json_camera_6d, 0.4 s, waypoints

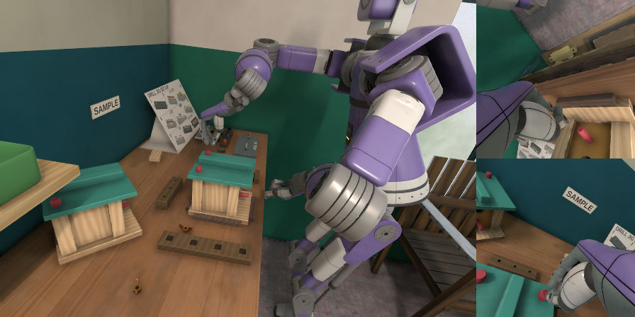R -88 -56 788, -11 89 45, -92 -26 29, 2, tips 15 39 124, 21 56 125, 4 56 125, -12 57 122. L 76 97 797, -97 -8 22, -17 -42 -89, 0, tips 35 -65 102, 20 -42 64, 5 -40 63, -10 -38 59. Base. Camera 516, 11 -89 -45
{"right": {"position": [-0.088, -0.056, 0.788], "rotation": [-0.376, 0.379, -0.845, -0.920, -0.262, 0.292], "gripper": 0.002, "thumb": [0.015, 0.039, 0.124], "index": [0.021, 0.056, 0.125], "middle": [0.004, 0.056, 0.125], "ring": [-0.012, 0.057, 0.122]}, "left": {"position": [0.076, 0.097, 0.797], "rotation": [-0.168, 0.902, -0.397, -0.166, -0.423, -0.891], "gripper": 0.000, "thumb": [0.035, -0.065, 0.102], "index": [0.020, -0.042, 0.064], "middle": [0.005, -0.040, 0.063], "ring": [-0.010, -0.038, 0.059]}, "base": [0.000, 0.000, 0.000]}

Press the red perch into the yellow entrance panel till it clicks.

{"right": {"position": [-0.093, -0.048, 0.792], "rotation": [-0.376, 0.380, -0.845, -0.920, -0.262, 0.292], "gripper": 0.000, "thumb": [0.015, 0.042, 0.124], "index": [0.021, 0.051, 0.126], "middle": [0.004, 0.051, 0.125], "ring": [-0.012, 0.051, 0.122]}, "left": {"position": [0.076, 0.098, 0.797], "rotation": [-0.168, 0.902, -0.397, -0.166, -0.423, -0.891], "gripper": 0.000, "thumb": [0.035, -0.066, 0.102], "index": [0.020, -0.042, 0.063], "middle": [0.005, -0.040, 0.063], "ring": [-0.010, -0.038, 0.059]}, "base": [0.000, 0.000, 0.000]}
